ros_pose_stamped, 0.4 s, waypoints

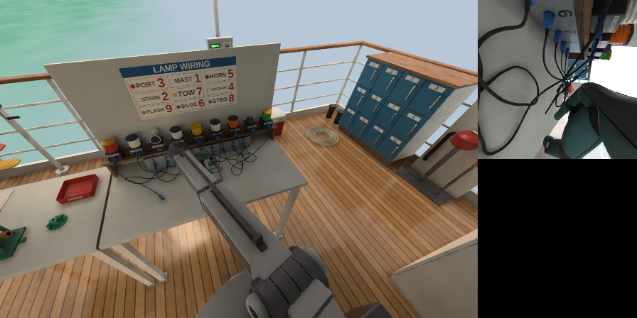R 684 -35 94, -69 -34 -64, 43 -90 0, 13, tips 15 25 122, 15 71 123, 6 36 87, -9 31 78, -18 32 70. Base. Camera 27 132 836, 64 -31 -71, -44 -90 0
pose: {position: {x: 0.6839, y: -0.0355, z: 0.0938}, orientation: {x: 0.882, y: 0.201, z: -0.415, w: 0.096}}
gripper: {position: 0.0132}
thumb: {thumb_x: 0.0148, thumb_y: 0.0250, thumb_z: 0.1221}
index: {index_x: 0.0149, index_y: 0.0705, index_z: 0.1227}
middle: {middle_x: 0.0062, middle_y: 0.0360, middle_z: 0.0869}
ring: {ring_x: -0.0085, ring_y: 0.0312, ring_z: 0.0784}
little: {little_x: -0.0181, little_y: 0.0323, little_z: 0.0703}
base: {forward: 0.0000, left: 0.0000, turn_left: 0.000}

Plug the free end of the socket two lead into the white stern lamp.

pose: {position: {x: 0.6843, y: -0.0341, z: 0.0936}, orientation: {x: 0.882, y: 0.201, z: -0.416, w: 0.097}}
gripper: {position: 0.0137}
thumb: {thumb_x: 0.0149, thumb_y: 0.0250, thumb_z: 0.1213}
index: {index_x: 0.0148, index_y: 0.0710, index_z: 0.1227}
middle: {middle_x: 0.0062, middle_y: 0.0361, middle_z: 0.0871}
ring: {ring_x: -0.0088, ring_y: 0.0309, ring_z: 0.0772}
little: {little_x: -0.0178, little_y: 0.0323, little_z: 0.0699}
base: {forward: 0.0113, left: 0.0962, turn_left: 0.000}
